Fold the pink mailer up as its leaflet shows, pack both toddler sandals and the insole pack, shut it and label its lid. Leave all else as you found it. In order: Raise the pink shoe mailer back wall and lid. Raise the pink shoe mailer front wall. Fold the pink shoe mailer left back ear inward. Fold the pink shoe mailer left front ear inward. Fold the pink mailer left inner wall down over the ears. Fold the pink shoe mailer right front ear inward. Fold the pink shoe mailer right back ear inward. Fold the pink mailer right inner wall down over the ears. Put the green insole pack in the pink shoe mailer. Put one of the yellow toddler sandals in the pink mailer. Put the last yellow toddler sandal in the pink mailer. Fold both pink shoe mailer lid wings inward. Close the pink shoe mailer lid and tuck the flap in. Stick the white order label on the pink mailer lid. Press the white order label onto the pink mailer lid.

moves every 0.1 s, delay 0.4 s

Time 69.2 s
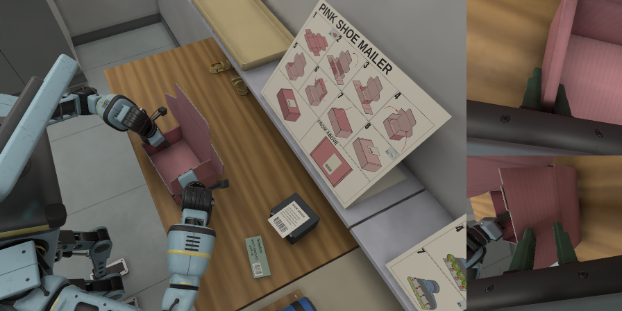C557 R470741380485574566548564440025e464711269 L438771441534592521554500416009e359744471

R503523515518499515500
R503522515517499513528 L501500500501501499500
R501519513511500507500
R499515512502500500500
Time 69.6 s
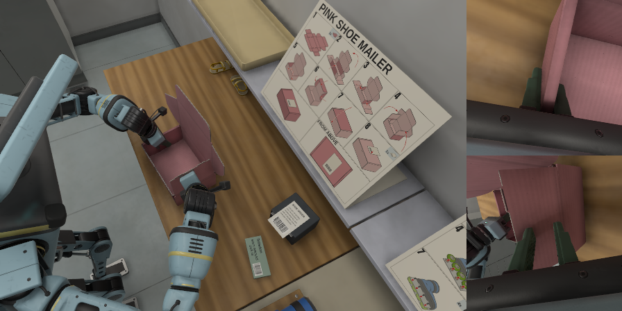C557 R470744383478565573542574448041e463716269 L438771441533592522555500416009e360744471

R496512510491500491500
R494510508483501483497
R494509506480500480500
R496510504479498479496e512468524
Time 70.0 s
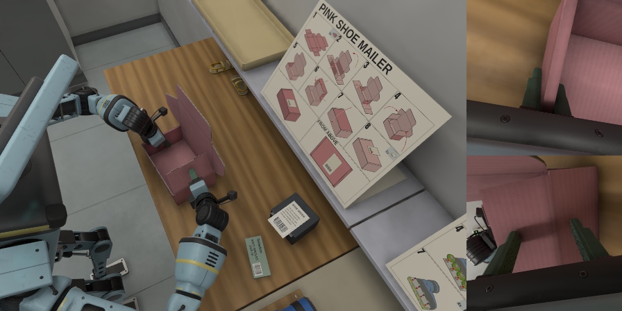C557 R470751388470548582533586462069e460727270 L438772441533592522555500416009e360744471

R497511503479497479500
R499511501480495479497
R500510500479493481500
R501510500478493484497
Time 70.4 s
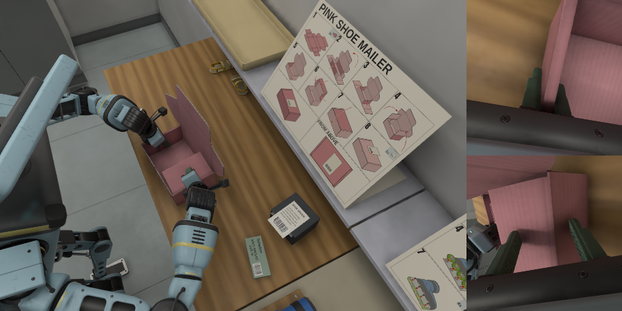C557 R468755391484572568552565444062e464719276 L438771441534592522554500416009e360744471

R502512500481499487500
R503515500486507488500
R503520500493516488500e498497523
R503521499498522489477e498501517
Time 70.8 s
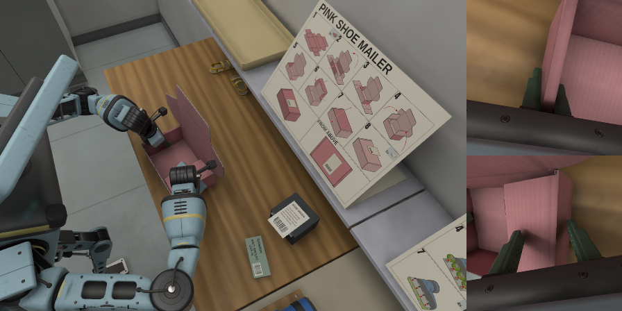C557 R468760391504591542571527435056e467709289 L438771441534592522554500416009e360744471

R503516497501515493500
R504509495501505496469
R505506494
R505506495500500499490
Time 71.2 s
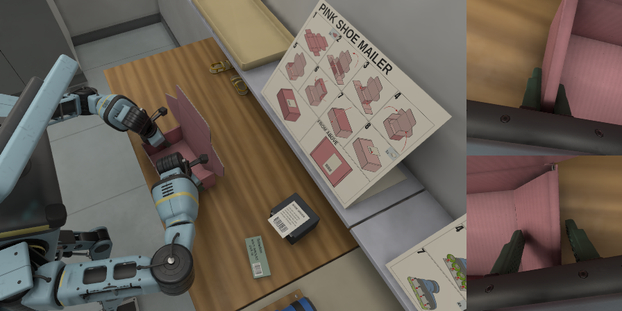C557 R469768391528593522559502419043e467705304 L438771441534592521554500416009e360744471

R505507495500500498490
R504507496499499498490
R504507496499499499491
R503506497499499500493
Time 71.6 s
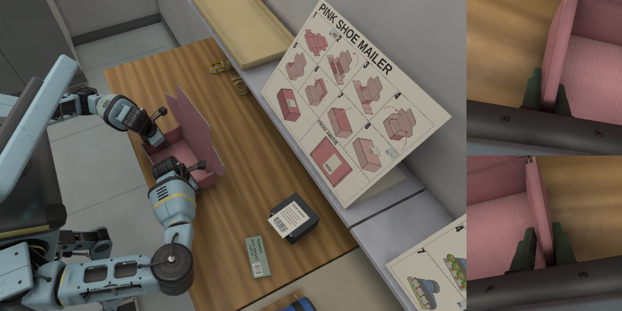C557 R471769390532592523555502416021e467706303 L438772441533592521554500416009e360744471

R503506498498500500494
R503506498498500500494
R502506499499499500495
R502505499500499500495
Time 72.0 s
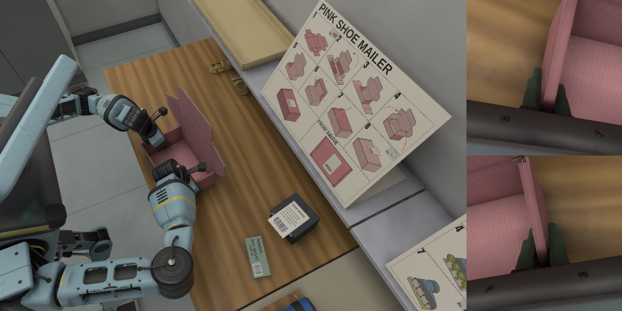C557 R472770389534591524555502417013e467707301 L438772441532592521554500416009e360744471

hold
hold
R502509499500499501505
R502514499
R502519499
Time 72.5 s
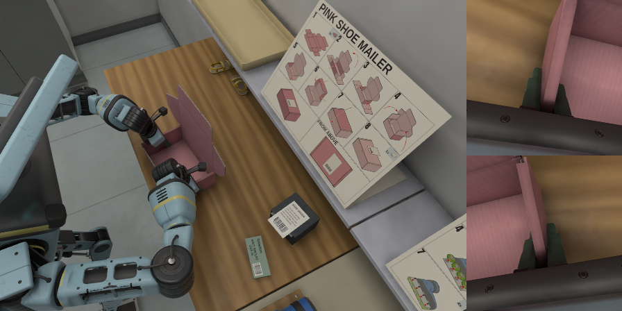C557 R472770388534591522555500416009e467707302 L438771441532592521554500416009e360744471

R501521499500499501505
R501522499
R501522499
R502522499
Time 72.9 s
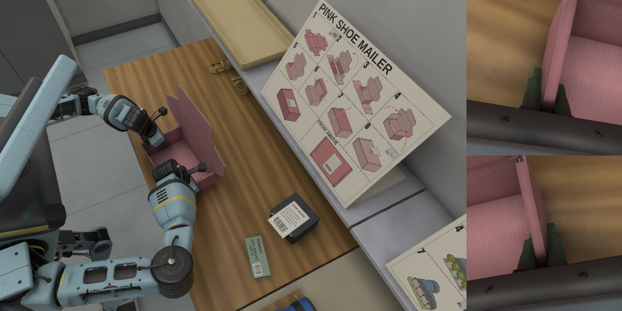C557 R472771388534591522555500416010e467707302 L438771441533592521554500416009e360744471

hold
hold
hold
R502510499
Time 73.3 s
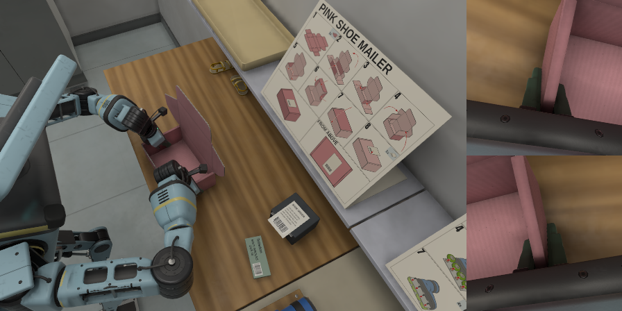C557 R472773388533592522555500416009e467709302 L438771441533592522555500416009e360744471

R503500499501500499500 L504499501
R508492499501502499500e501493497 L513493503501503498500
R515486500502504499500e501490498 L522487505501505499500
R521489500501505500500e500494500 L530490507500506500500
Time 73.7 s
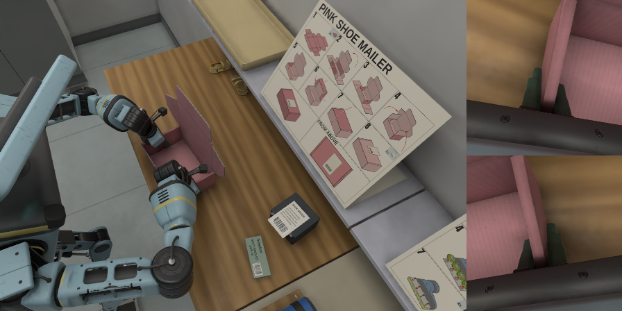C557 R472773388533592522555500416009e467709302 L438771441533592522555500416009e360744471

R525497500500505500500e500498500 L534498507500507500500
R522507500500505500500 L532508507500507500500
R517512499501505500521 L526514506500506500521
R509508500501503499500 L515510504500504500500
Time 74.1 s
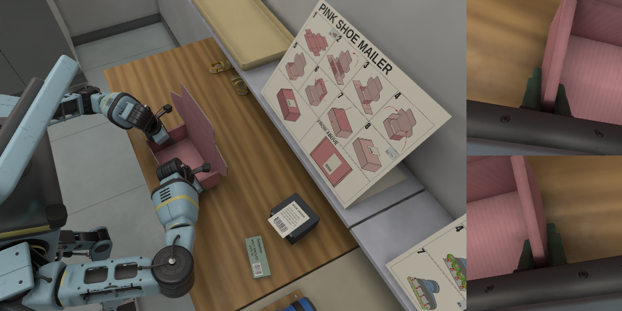C557 R478769388535592520550500413009e467706302 L447768442536591520549500413009e365741470

R503503500
hold
hold
hold
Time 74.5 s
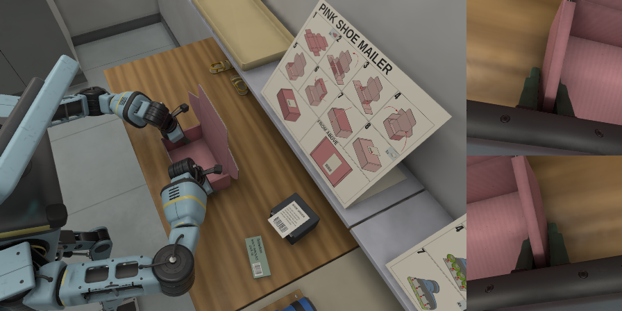C557 R485772388537591518543500410027e467708303 L458771445537591518543501410029e371741467

R495482498 L496482498
R490462495 L491462496
R488452495e501473492 L489451494e505480507
R489457490499498501507 L487457498500499500511e503481508
R501471471496489502500 L478478518501494498500e484491515
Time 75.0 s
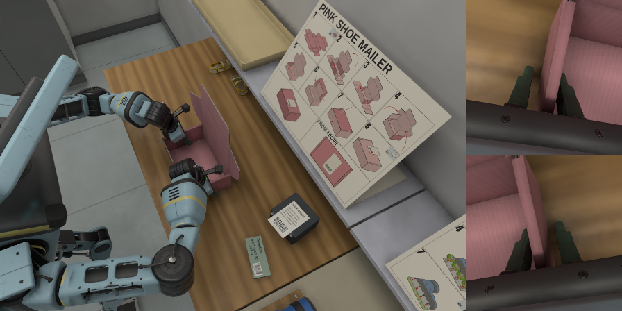C557 R485772388537591517543500410030e467708303 L458771445536592517542501409030e371741467

R513489450493479503513 L469501538503488496520
R518495440492474504500 L465509547504485494500
R518495438492474504508e491496442 L463510548504485494511
R518495439492474504500e488496448 L462510548504485494500
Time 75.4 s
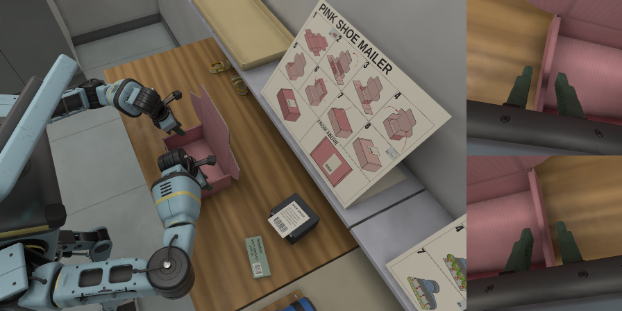C557 R481753384536592518547499412037e467698299 L452752444538591518544500410040e372734470

R518496439491473504508e486499454 L463510548504485494510
R519496438491473504500e484498458 L463510548504485495500
R522495439491474503508 L464509546504485495511
R529499445491474503500 L471508537504488496500
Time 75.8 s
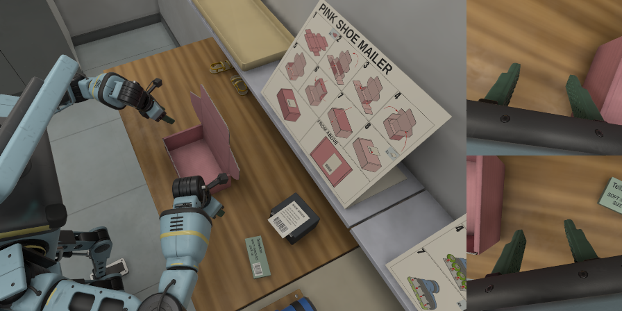C557 R488750358523595519576494435053e466696274 L436755464540586532562500422064e353735479

R539503455491473504508 L480506527503492497500
R547510472491474504500 L490503515501495498500
R550518488492476503508
R542522495493479502500 L500501500
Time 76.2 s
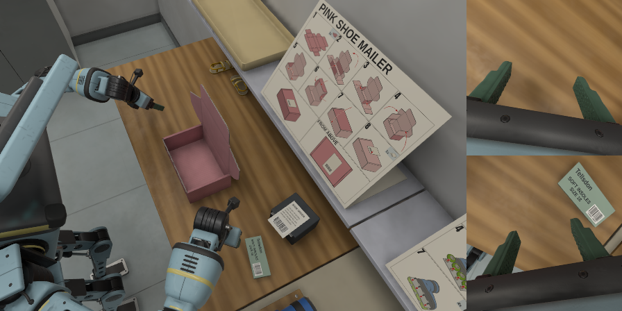C557 R499748328509599512597494476069e458695254 L419760486538580547579499439085e327729484

R531522497495484501500e511506530
R517514499497491500500e507501520
R506505501e502500507
R501500502499499499500
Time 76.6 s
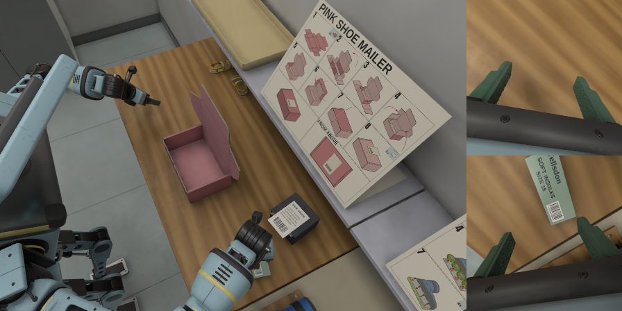C557 R517753320501600504600499509085e461697261 L417760490537579549582497442085e323728485

R500501501
hold
hold
hold
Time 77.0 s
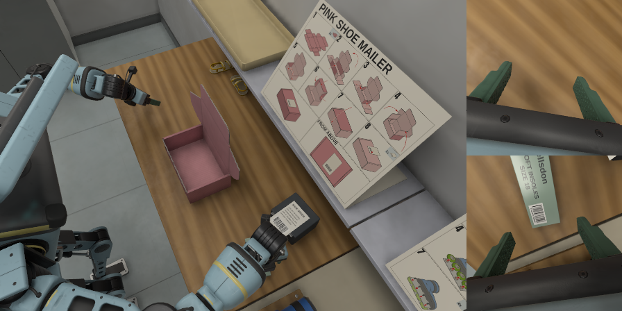C557 R523758319499600501598500520085e464699269 L417760490537579549582498442085e323728485

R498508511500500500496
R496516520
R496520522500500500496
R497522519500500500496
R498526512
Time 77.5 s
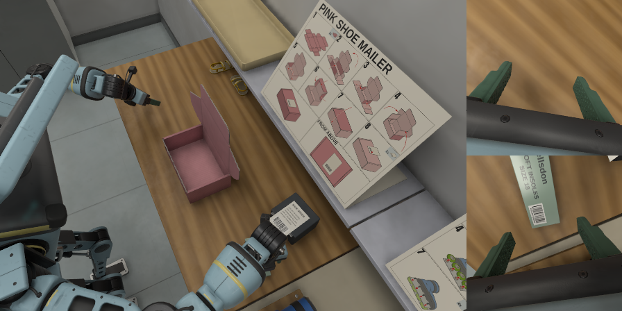C557 R523758320500600500598500520085e465699271 L417760490537579549582498442085e323728485

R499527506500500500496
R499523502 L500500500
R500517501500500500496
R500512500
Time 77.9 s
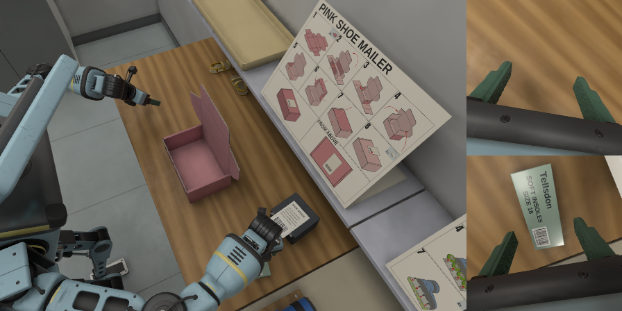C557 R522768329500600500598500521077e466704277 L417760490537579549582498442085e323728485

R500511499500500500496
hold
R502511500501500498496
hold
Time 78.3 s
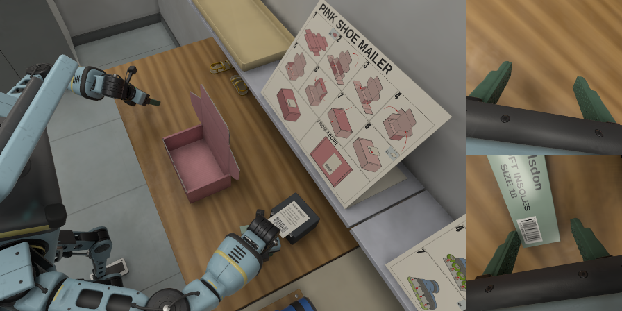C557 R521774330499600500598501521069e466707278 L416760490537579549582498442085e323728485

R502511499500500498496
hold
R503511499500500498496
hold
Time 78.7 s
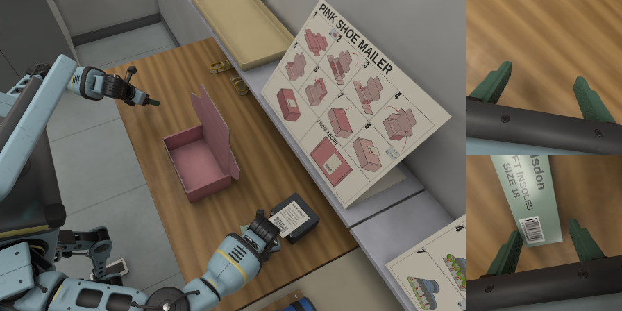C557 R521774330498600500598502521063e466707278 L416760490537579549582498442085e323728485

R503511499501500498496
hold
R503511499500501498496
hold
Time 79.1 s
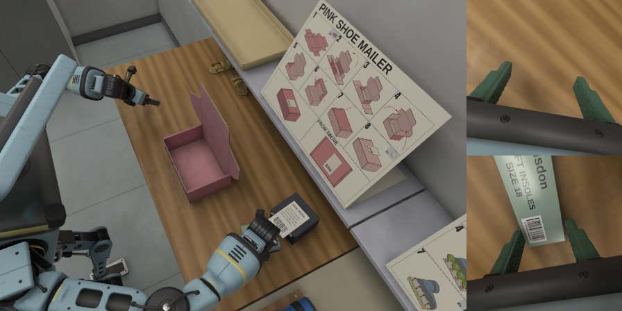C557 R521774330498600500598502521057e466707278 L416760490537579549582498442085e323728485

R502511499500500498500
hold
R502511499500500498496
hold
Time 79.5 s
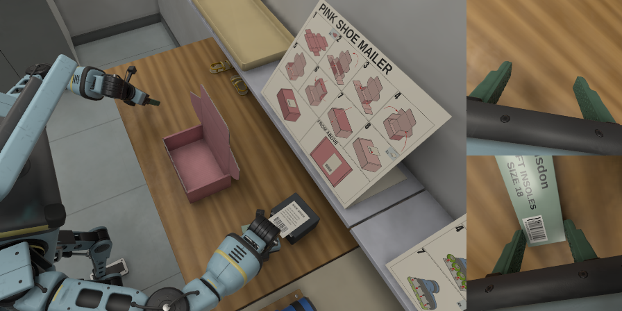C557 R521774330498600500598502520052e466707279 L416760490537579549582498442085e323728485

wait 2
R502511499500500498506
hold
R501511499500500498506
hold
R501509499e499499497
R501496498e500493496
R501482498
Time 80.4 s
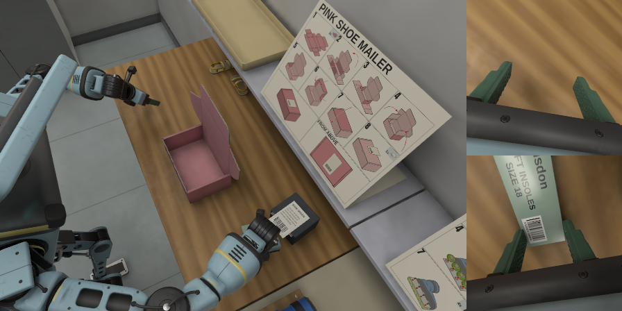C557 R521774330499600500598501520051e466707278 L416760490537579549582498442085e323728485

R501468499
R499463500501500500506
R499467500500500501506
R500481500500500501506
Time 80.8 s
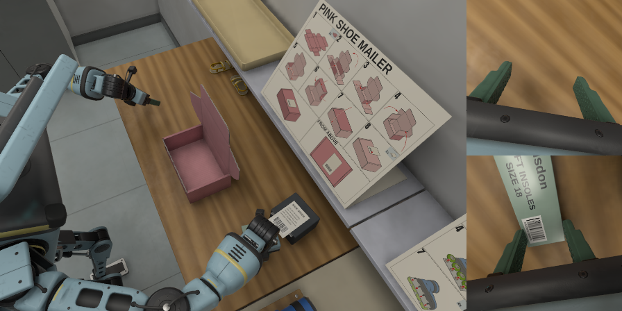C557 R521773329500600500598500520050e466706278 L417761490537579549582498442085e323728485

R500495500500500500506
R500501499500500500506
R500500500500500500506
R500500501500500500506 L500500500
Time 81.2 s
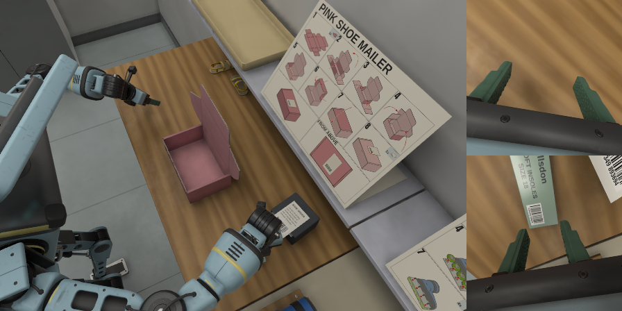C557 R521758329500600500598500520041e466700276 L417760490537579549582498442085e323728485

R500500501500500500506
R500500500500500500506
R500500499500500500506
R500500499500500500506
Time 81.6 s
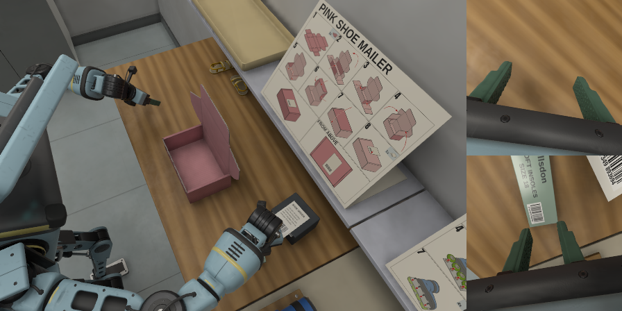C557 R521758329500600500598500520033e466699276 L417760490537579549582498442085e323728485

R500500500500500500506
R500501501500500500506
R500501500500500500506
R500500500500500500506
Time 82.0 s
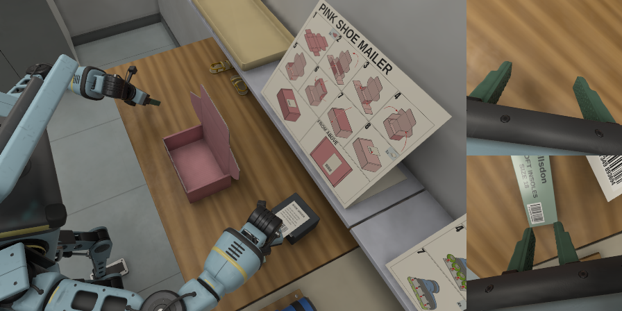C557 R521758329500600500598500520025e466699276 L417760490537579549582498442085e323728485

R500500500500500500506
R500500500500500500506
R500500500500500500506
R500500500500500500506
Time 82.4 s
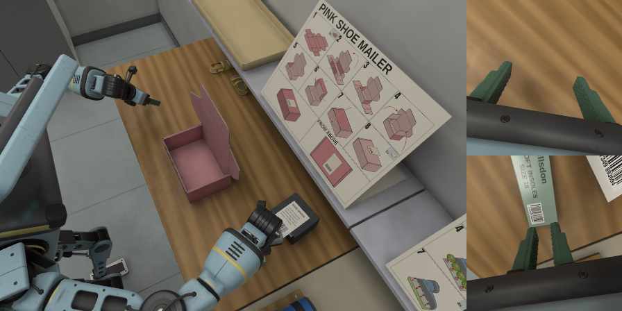C557 R521758329500600500598500520017e466699276 L417760490537579549582498442085e323728485

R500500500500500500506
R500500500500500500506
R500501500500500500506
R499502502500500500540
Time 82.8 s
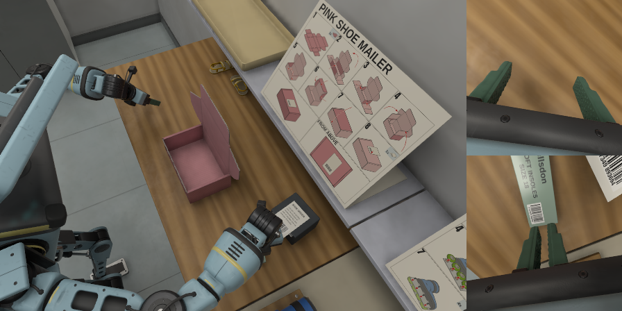C557 R521758329500600500598500520009e466699276 L417760490537579549582498442085e323728485

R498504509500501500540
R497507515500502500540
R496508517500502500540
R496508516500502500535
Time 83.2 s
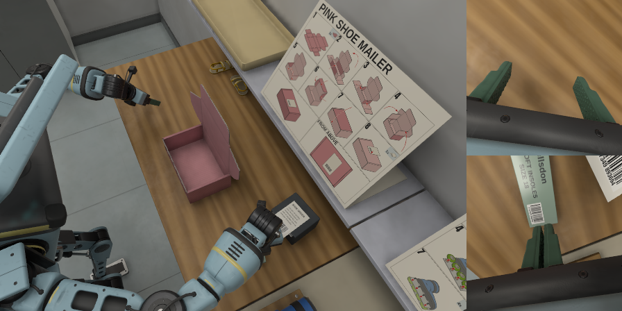C557 R521758330500600500598500520006e466699276 L417760490537579549582498442085e323728485

R497507516500503500500
R497510514
R498517508
R500524502
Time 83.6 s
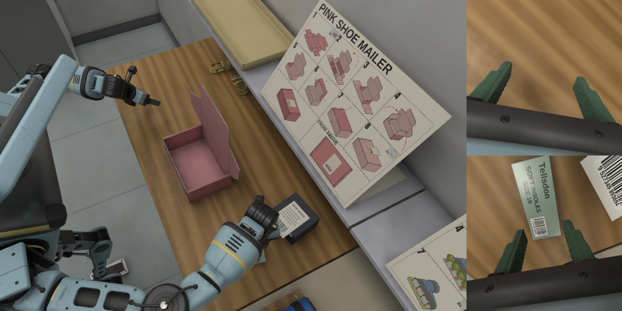C557 R520761336500600500598500518057e467701279 L417760490537579549582498442085e323728485

R501525499
R500523499e500507502
R500518500
R500511501500500500496
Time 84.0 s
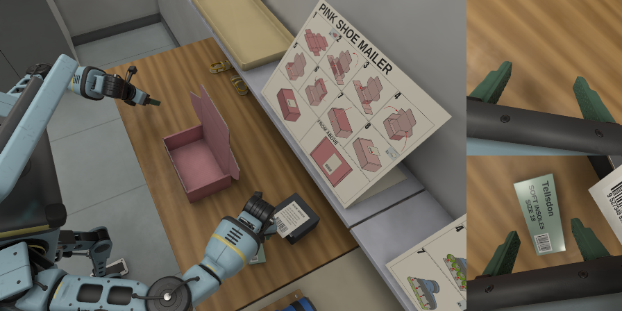C557 R519768340500600500599500516070e467705284 L417760490537579549582498442085e323728485

R500506500
R500501500500500500496
R500500500500500500496
hold
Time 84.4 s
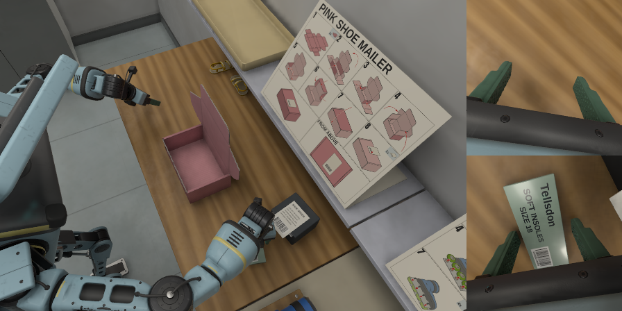C557 R519776340500600500599500516070e467707285 L417760490537579549582498442085e323728485

R500500500500500500496
hold
R500499500500500500496
hold
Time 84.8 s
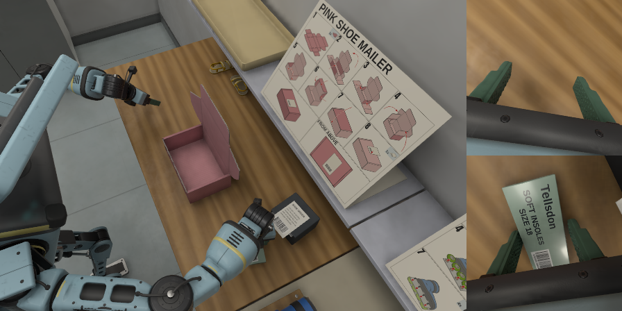C557 R519777340500600500599500516062e467708285 L417760490537579549582498442085e323728485

R500500500500500500496
hold
R500500500500500500496
R500494500
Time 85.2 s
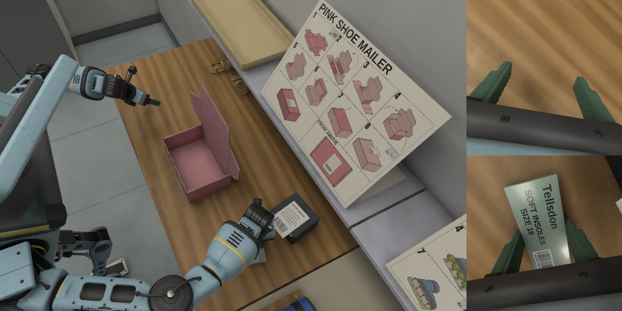C557 R519777340500600500599500516055e467708285 L417760490537579549582498442085e323728485

R500481500
R500470500
R500466500
R500465500
R499466499
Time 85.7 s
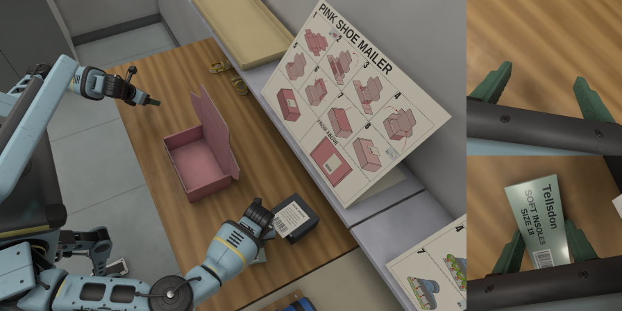C557 R519773340500600500599500516053e467706284 L417760490537579549582498442085e323728485

R497466498e498482494
R494466497e498480493
R493472497e498486493
R496486498
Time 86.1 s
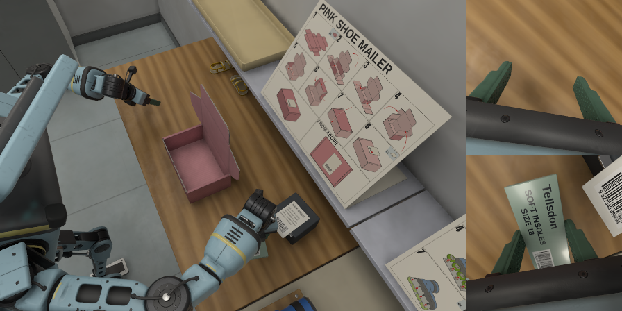C557 R519758340500600500599500516053e467700283 L417760490537579549582498442085e323728485

hold
hold
hold
R474500503500511500500
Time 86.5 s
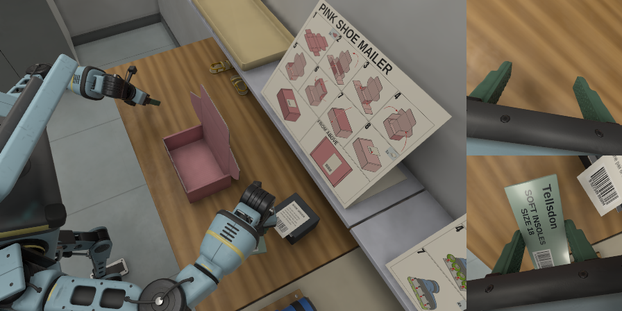C557 R516747339500600500599500516053e467694281 L416760490537579549582498442085e323728485

R449500506500523500500
R441499511500527500500
R442499520500527501500e498496493
R451500534500528501500e503495515
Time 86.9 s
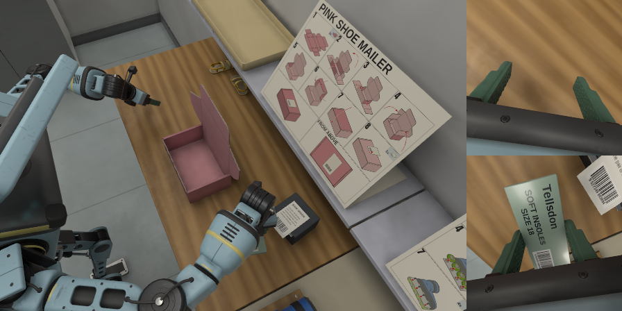C557 R515747339500600500599500513053e467694281 L417760490537579549582498442085e323728485

R462500548500528501500e506496534
R472500557501528501500e506495547
R478501559501528501500e503495552
R480501559500528501500
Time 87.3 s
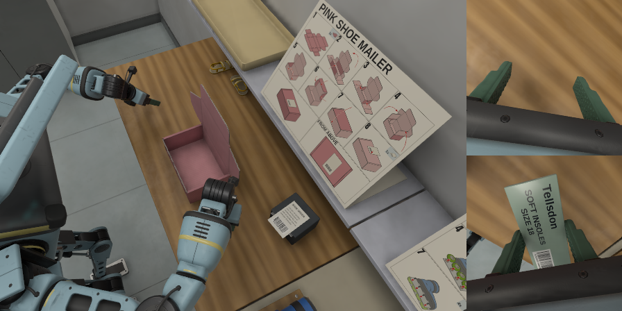C557 R488747348501600500595499468053e466693275 L417760490537579549582498442085e323728485

R480500560500528500500
R480501560500528500500
R482500557501526500500e487497554
R492510538502517498500e491503534
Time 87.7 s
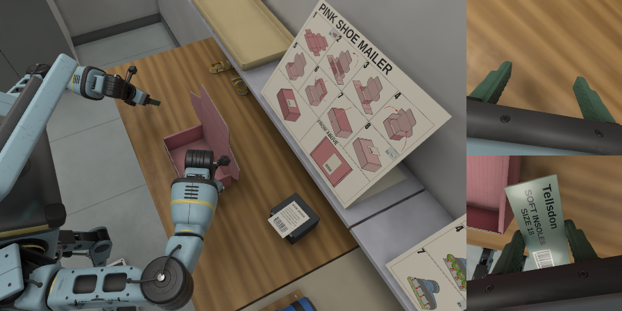C557 R479746370500600500576500436053e467691291 L417760490537579549582498442085e323727485

R504521516502506497500e497510512
R509528504503501497500
R508527503503500496500
R505530502502500496500
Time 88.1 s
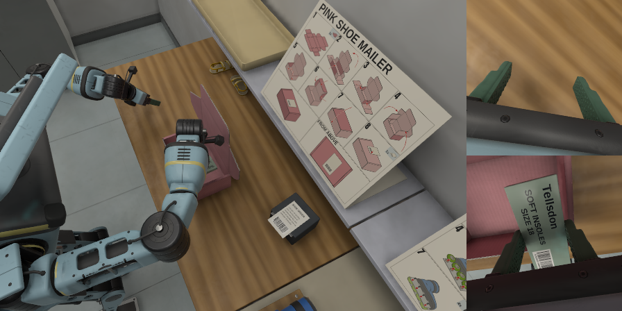C557 R471747396500600500546500411053e463691317 L417760490537579549582498442085e323727485

R503529502502500496500
R502529500501500497500
R501528499e499511501
R500523500501500499500
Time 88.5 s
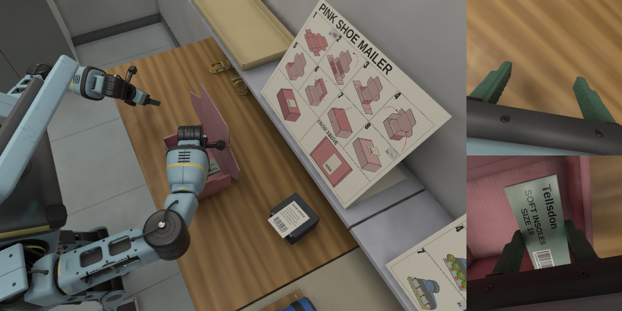C557 R474759398505600503543500410053e463697320 L417760490537579549582498442085e323728485

R500517501501500499510
R500510500
hold
hold
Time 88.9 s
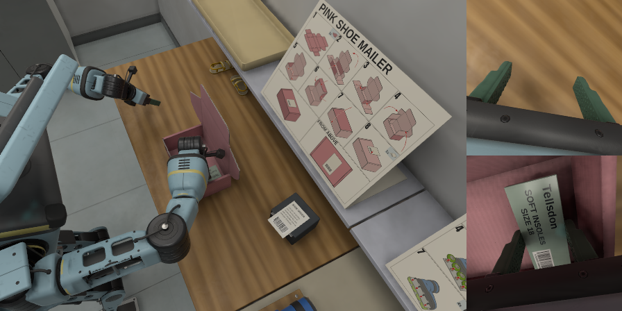C557 R475772398509600504543500410053e463703321 L417760490537579549582498442085e323728485

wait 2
R498482499
R496464498
R496456498
R497458498e501477496
